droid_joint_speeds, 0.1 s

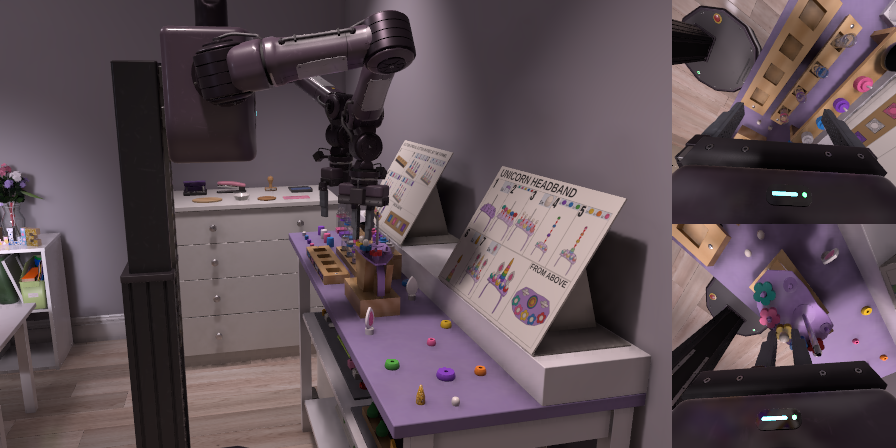R joints 102 15 -120 109 -65 6 -52, 378 -53 175, -5 -7 -100, 80 -60 0, 20. L joints 105 52 -125 121 -66 -3 96, 384 219 181, -1 0 -100, 86 51 -1, 110. Torso joints 843. Base. Camera 57 -1337 514, 19 95 -23, 98 -20 -1

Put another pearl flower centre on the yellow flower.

[0.11, 0.05, 0.08, 0.09, -0.08, 0.09, 0.04, 0.75, 0.00, 0.00, 0.00, 0.00, 0.00, 0.00, 0.00, 0.00, 0.001, 0.000, 0.000, 0.00]
